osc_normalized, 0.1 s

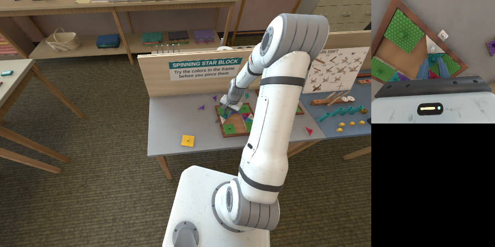R 547 55 42, 0 0 -100, 37 93 0, 22. Base. Camera -8 168 736, 52 14 -84, 25 -97 0

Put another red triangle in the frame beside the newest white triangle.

[0.004, -0.115, 0.066, 0.000, 0.000, 0.000, 0.60, 0.000, 0.000, 0.000]
